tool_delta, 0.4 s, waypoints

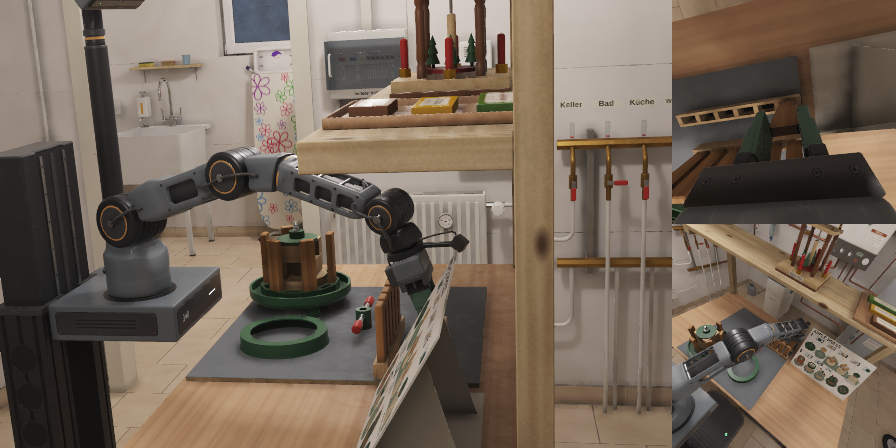R 140 512 1521, 34 94 -6, -18 0 -98, 34. Base. Camera 657, -1 22 97, 100 6 0

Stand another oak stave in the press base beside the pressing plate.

R500500500500500500486 B500500500
